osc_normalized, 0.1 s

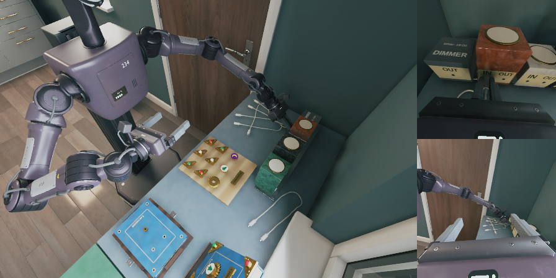R 442 -65 361, 0 100 -7, 97 2 25, 110. L 746 440 46, 83 -7 -56, -9 -100 0, 12. Base. Camera 774 -354 835, -33 50 -80, 83 56 0

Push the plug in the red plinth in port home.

[0.000, 0.000, 0.000, 0.000, 0.000, 0.000, -1.00, 0.000, 0.000, 0.000, 0.000, 0.000, 0.000, 0.52, 0.000, 0.000, 0.000]
